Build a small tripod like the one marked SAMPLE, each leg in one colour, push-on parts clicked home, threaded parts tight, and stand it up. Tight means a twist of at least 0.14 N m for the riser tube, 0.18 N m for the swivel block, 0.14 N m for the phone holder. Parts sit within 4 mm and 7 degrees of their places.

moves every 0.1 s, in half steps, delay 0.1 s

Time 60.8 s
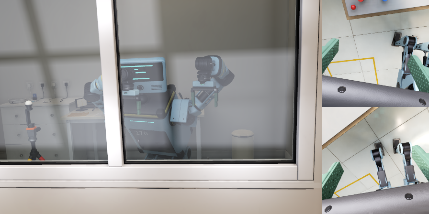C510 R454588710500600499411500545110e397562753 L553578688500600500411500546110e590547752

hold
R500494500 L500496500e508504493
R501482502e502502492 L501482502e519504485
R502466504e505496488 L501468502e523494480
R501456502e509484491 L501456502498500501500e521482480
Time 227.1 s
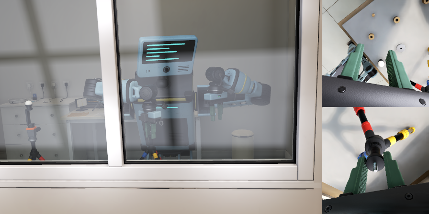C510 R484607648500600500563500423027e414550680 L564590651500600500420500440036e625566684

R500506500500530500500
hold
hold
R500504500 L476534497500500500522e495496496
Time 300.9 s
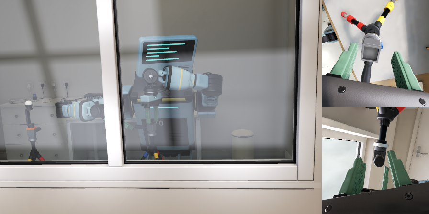C510 R458598662576536446542536583038e357584740 L489587645499600502445501417054e561549663

R459518504523500533500 L523496451500538500500
R460516506523500533500 L520514457500538500500
R459516504523500533500 L517530461500538500500
R458514503523500533500 L516544462499540498500e507522492
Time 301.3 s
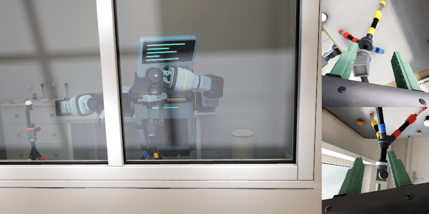C510 R450601663565561455534530589038e358582738 L493588635498600502424500435054e562551662

R458514503523500533500 L515552465499540498500
R456516503521500534500 L516554466500538500500
R457516505521500534500 L516554466500538500500
R457514505523500533500 L516554466500538500500
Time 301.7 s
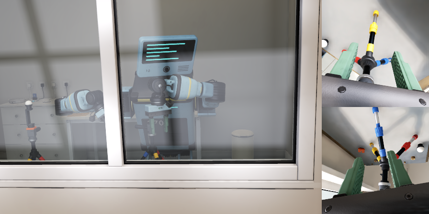C510 R440604664547582467527522594038e359579732 L497599627499600502409500460054e564557660

R455512506523500533500 L514554467500538500500
R455512504523500533500 L514554467500538500500
R455512504523500533500 L514554467500540500500
R455510506521500534500e512478468 L516554466500538500500
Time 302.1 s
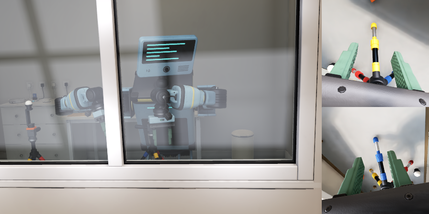C510 R431607665526595482523512597038e361577725 L500611620499600502401500487054e565565658

R455510506521500534500e513476470 L516554466500538500500
R455508506523500533500e516484471 L516552466500538500500
R466506505518500524500e513490474 L514554467500540500500
R483502502508500514500 L513554465498540501500
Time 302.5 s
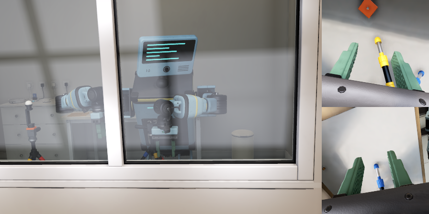C510 R421609666503600498521501598038e365573718 L503622613499600503401499516054e565572657

L514552467498538501500
L514554467500538500500
L514552467500538500500
L514554467500538500500
